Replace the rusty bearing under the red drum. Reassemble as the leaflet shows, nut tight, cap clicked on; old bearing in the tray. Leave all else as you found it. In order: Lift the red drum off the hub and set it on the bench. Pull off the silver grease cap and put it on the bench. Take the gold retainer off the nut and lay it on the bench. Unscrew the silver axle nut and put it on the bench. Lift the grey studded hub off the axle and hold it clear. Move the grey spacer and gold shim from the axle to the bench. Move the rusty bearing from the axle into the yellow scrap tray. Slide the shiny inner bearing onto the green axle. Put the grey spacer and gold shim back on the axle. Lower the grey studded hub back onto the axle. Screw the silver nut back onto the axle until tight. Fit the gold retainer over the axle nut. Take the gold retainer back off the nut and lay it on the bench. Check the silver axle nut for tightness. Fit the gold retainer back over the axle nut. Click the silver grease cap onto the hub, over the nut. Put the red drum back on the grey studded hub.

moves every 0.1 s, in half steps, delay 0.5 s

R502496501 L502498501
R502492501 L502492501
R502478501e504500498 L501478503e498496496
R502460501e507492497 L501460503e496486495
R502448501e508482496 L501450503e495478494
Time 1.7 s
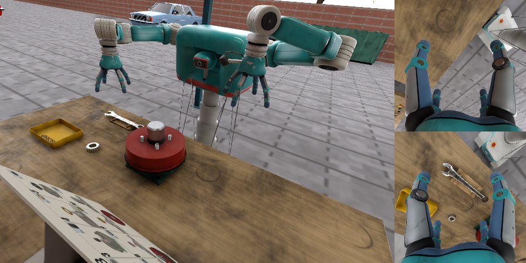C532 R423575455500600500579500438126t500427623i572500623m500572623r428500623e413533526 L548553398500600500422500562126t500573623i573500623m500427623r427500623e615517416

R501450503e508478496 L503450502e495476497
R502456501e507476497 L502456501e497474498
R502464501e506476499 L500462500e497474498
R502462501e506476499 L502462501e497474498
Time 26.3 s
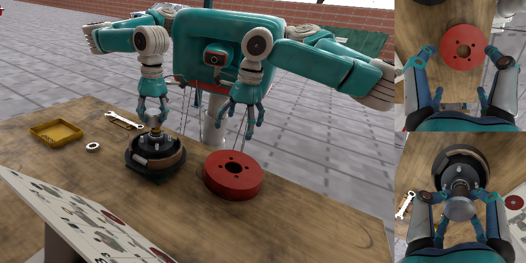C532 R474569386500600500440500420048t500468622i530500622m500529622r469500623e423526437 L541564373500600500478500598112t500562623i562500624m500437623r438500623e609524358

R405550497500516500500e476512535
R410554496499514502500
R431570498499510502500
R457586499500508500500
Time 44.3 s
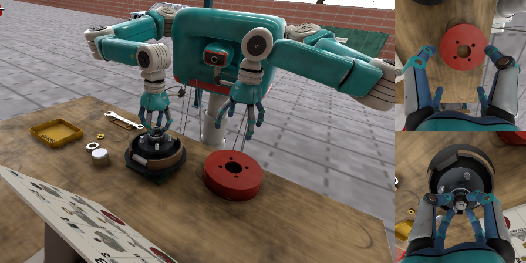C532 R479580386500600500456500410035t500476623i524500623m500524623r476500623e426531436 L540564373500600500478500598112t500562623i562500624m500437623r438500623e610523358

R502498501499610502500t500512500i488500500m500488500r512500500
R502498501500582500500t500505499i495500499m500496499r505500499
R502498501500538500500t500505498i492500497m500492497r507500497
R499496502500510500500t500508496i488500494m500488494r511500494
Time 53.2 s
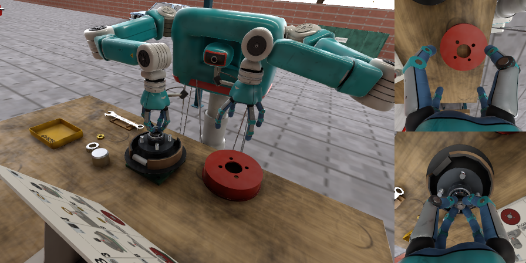C532 R479580386500600500477500403016t500484622i514500622m500514621r486500621e426529436 L540564373500600500478500598112t500562623i562500624m500437623r438500623e610524358

R499496502499390502500
R498496503499388502500
R496496502502388501500
R497496501502388501500
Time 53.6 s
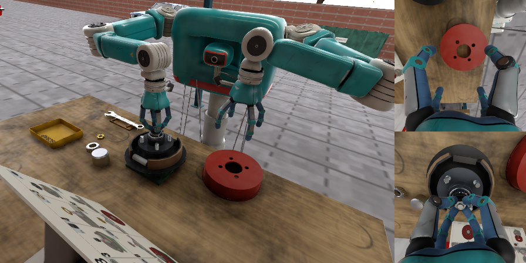C532 R479580386501600500564499423016t500485622i514500622m500515622r486500621e425526436 L540564373500600500478500598112t500562623i562500624m500437623r438500623e609524358

R499496502500388500500
R498496503500388500500
R497496501500388500500
R497496501500388500500i490499495m499488494r512499494e498484499
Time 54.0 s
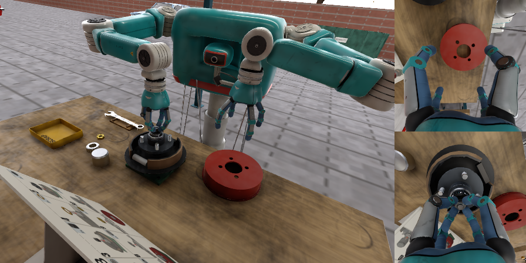C532 R479580386500600500600500494016t500486622i514500622m500515622r486500621e425524435 L541564373500600500478500598112t500562623i562500624m500437623r438500623e609524358

R496496502500388500500
R497496501500390500500
R497496501500390500500
R496496502500388500500t500506497i492499496m499491496r509500495
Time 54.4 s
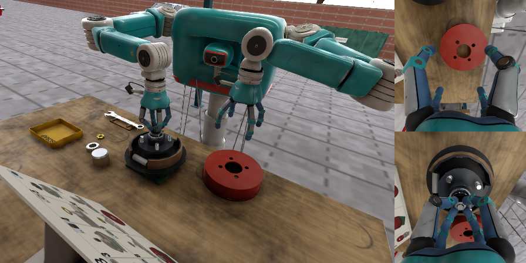C532 R479580386500600500572500570016t500486622i514500622m500515622r486500621e425523435 L541564373500600500478500598112t500562623i562500624m500437623r438500623e609524358

R496496502500388500500t500502499i497500499m500497499r503500499
R497498501500404500500t500499500i501500500m500501500r499500500
R499498502500480500500t500498500i502500500m500502500r498500500
R498498503500562500500t500497500i504500500m500504500r498500500e500500500
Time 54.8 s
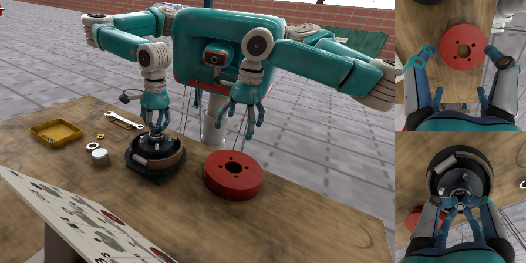C532 R479580386500600500498500600016t500486622i514500621m500515622r486500621e425520435 L540564373500600500478500598112t500562623i562500624m500437623r438500623e609524358

R499498502500604500500t500496500i505500500m500505500r497500500
R501498503499612502500t500494500i507500501m500505501r494500500
R502498504499612502500i506500501m500505501r493500500
R502496501500612500500t500497501r495500501
